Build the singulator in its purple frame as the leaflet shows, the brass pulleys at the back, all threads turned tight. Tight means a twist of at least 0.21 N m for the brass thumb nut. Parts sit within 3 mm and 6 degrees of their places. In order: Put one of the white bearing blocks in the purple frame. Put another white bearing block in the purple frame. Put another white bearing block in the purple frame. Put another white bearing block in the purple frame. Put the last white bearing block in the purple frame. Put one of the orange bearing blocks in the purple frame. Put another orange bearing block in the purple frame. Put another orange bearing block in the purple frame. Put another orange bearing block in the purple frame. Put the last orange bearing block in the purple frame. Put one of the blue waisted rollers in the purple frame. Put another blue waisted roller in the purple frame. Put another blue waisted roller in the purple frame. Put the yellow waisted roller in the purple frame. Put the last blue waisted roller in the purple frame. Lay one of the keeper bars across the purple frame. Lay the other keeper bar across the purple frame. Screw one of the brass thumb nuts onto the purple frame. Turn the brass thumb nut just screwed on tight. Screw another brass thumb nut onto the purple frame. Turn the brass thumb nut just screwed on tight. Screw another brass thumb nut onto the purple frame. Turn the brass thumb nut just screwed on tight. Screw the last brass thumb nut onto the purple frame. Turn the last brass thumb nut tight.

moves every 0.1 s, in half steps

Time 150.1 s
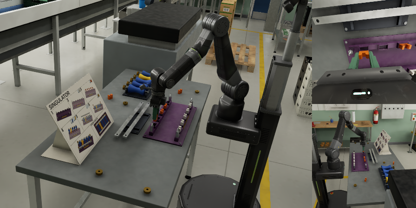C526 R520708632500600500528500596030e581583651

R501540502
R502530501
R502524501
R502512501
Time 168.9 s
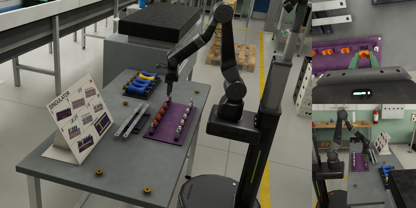C526 R540703704500600501528499596030e595573684

R499506498
hold
hold
R502500499
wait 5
R501500502
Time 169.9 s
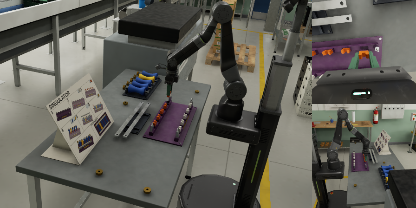C526 R540704704500600500528500596030e594573684

hold
hold
hold
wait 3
R502520501500498500500
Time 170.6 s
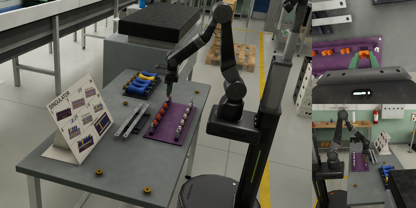C526 R540704704500600500528500596030e594573684

R504540501
R502546499
R502540499
R502532499
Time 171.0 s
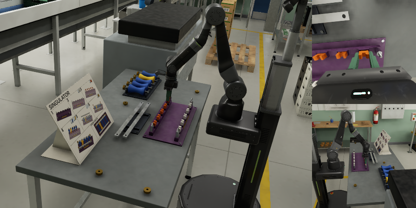C526 R540713704500600500527500596030e586576684

R502524499
R502514499502500501500
hold
hold
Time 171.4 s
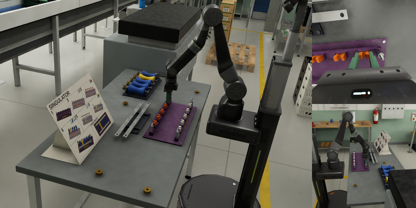C526 R540717704500600501527499596030e582578684

hold
hold
R502500501500500500511
hold
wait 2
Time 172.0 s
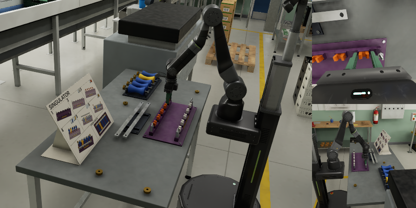C526 R541717704500600501527499596041e582578684

R500488500
R500470500
R499446502500500500505
R492422507
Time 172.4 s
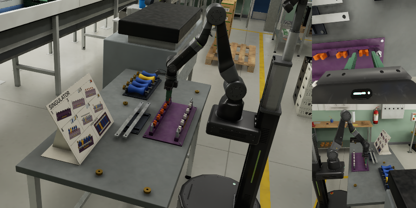C526 R540710705500600501527499596046e588575684

R473422522
R446448543
R426474559
R419492564498500501500
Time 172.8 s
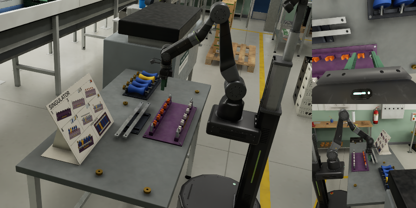C526 R529698713500600501527499596046e590575687

R419498564
R419500564
R421500563
R421500563
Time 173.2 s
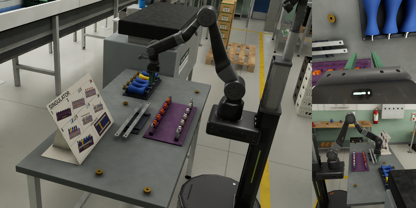C526 R511698727500600500527500596046e576582695

R423506563
R426520559
R443530546
R468536524
